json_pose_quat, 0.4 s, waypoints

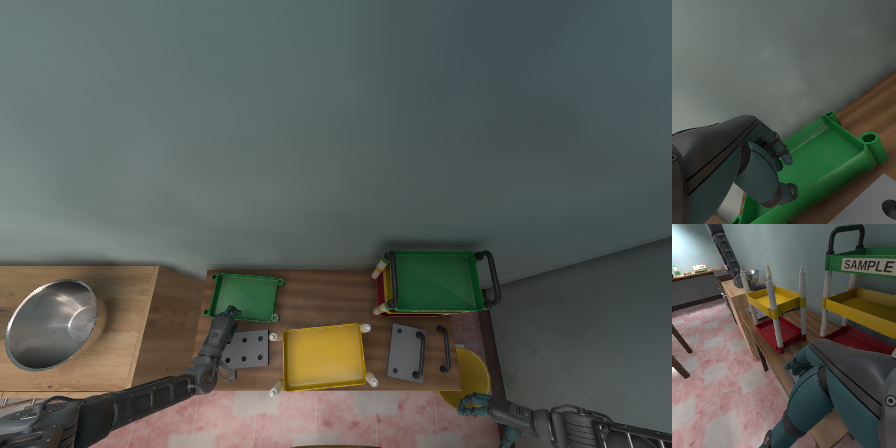R -22 -381 214, -50 36 -78, 69 71 -11, 96, tips 15 -12 123, 21 106 124, 4 106 125, -13 107 122. L 252 344 80, 34 -3 -94, -94 8 -34, 25, tips 15 -27 125, 24 -66 125, 6 -67 125, -10 -40 66. Base. Head 0 69. Camera 216 0 1078, 36 0 -93, 0 -100 0
{"right": {"position": [-0.022, -0.381, 0.214], "rotation": [0.320, -0.371, -0.869, -0.072], "gripper": 0.096, "thumb": [0.015, -0.012, 0.123], "index": [0.021, 0.106, 0.124], "middle": [0.004, 0.106, 0.125], "ring": [-0.013, 0.107, 0.122]}, "left": {"position": [0.252, 0.344, 0.080], "rotation": [0.114, -0.666, 0.726, -0.128], "gripper": 0.025, "thumb": [0.015, -0.027, 0.125], "index": [0.024, -0.066, 0.125], "middle": [0.006, -0.067, 0.125], "ring": [-0.010, -0.040, 0.066]}, "base": [0.000, 0.000, 0.000], "head": [0.001, 1.200]}

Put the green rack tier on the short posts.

{"left": {"position": [0.254, 0.345, 0.021], "gripper": 0.024, "ring": [-0.010, -0.041, 0.066]}, "head": [-0.002, 1.200]}
